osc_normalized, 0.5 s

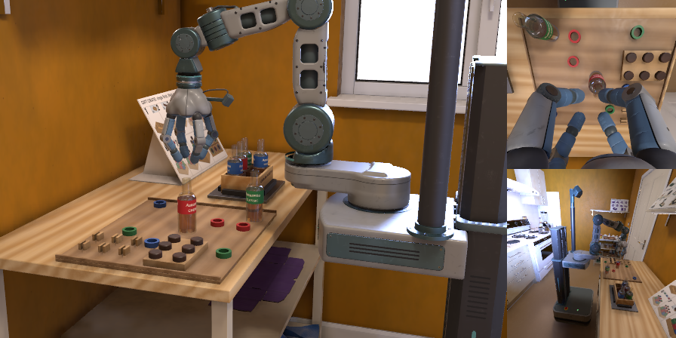R 507 36 1002, 0 0 -100, 69 72 0, 37, tips 0 -28 157, 28 0 158, 0 28 158, -28 0 157. Base. Camera -69 1365 1331, 29 -93 -25, -95 -30 1

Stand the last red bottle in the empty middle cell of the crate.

[0.007, 0.068, -0.075, 0.000, 0.000, 0.000, 0.53, 0.000, 0.000, 0.000, 0.000, 0.000, 0.000, 0.000, 0.000, 0.000, 0.000, 0.000, 0.000, 0.000, 0.000, 0.000]
